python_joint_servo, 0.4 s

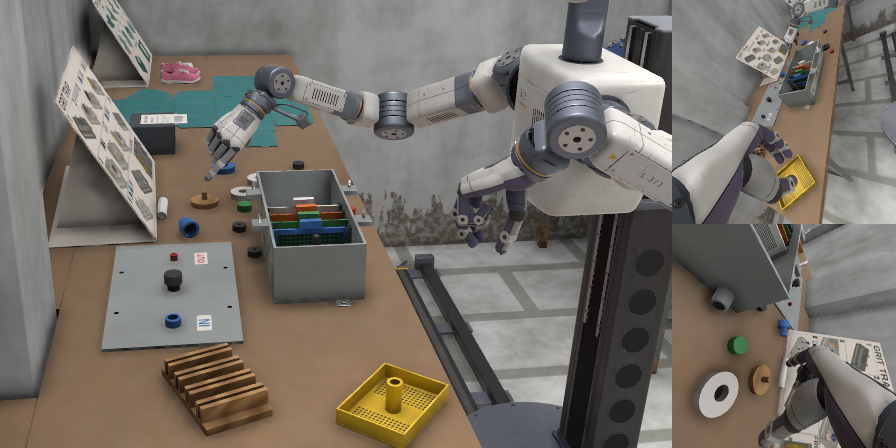R joints 52 42 -32 82 65 -65 -59, 703 -312 78, 50 -23 -83, 41 91 -1, 69, tips 15 -10 124, 16 103 124, 6 44 75, -10 40 66, -21 39 60. L joints 101 97 -72 100 120 -91 -40, 381 480 250, 0 0 -100, -65 76 0, 24, tips 15 -28 124, 24 -66 125, 6 -66 125, -10 -40 66, -21 -39 60. Torso joints 588. Base. Camera 792 1525 752, -17 -90 -40, -98 18 3
right.servo_j([0.903, 0.739, -0.561, 1.425, 1.138, -1.130, -1.035])
right.gripper.move(0.069)
right.move_thumb(0.015, -0.010, 0.124)
right.move_index(0.016, 0.103, 0.124)
right.move_middle(0.006, 0.044, 0.075)
right.move_ring(-0.010, 0.040, 0.066)
right.move_little(-0.021, 0.039, 0.060)
left.servo_j([1.766, 1.701, -1.257, 1.742, 2.089, -1.593, -0.693])
left.gripper.move(0.024)
left.move_thumb(0.015, -0.028, 0.124)
left.move_index(0.024, -0.066, 0.125)
left.move_middle(0.006, -0.066, 0.125)
left.move_ring(-0.010, -0.040, 0.066)
left.move_little(-0.021, -0.039, 0.060)
torso.move(0.588)
base.move(0.000, 0.000, 0.000)

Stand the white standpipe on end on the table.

right.servo_j([1.037, 0.513, -0.580, 0.974, 1.318, -1.032, -1.656])
right.move_index(0.015, 0.104, 0.125)
left.servo_j([1.766, 1.702, -1.257, 1.741, 2.090, -1.592, -0.694])
left.move_index(0.023, -0.067, 0.125)
left.move_ring(-0.010, -0.041, 0.065)
